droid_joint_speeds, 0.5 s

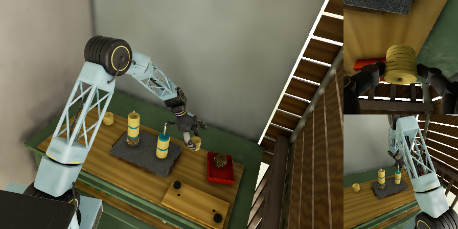R joints 13 39 -19 101 -33 36 9, 636 -450 105, -9 -52 -85, 99 -17 0, 50, tips 0 -38 176, 30 108 170, 0 35 177, -30 107 170. Torso joints 465. Camera -345 -345 1062, 77 3 -64, 13 -98 12

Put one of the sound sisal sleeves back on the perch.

[-0.05, -0.40, 0.05, 0.13, -0.01, 0.18, -0.26, 0.77, 0.000, 0.000, 0.000, 0.000, -0.014, 0.009, 0.000, 0.000, 0.000, 0.000, -0.011, 0.007, 0.000]
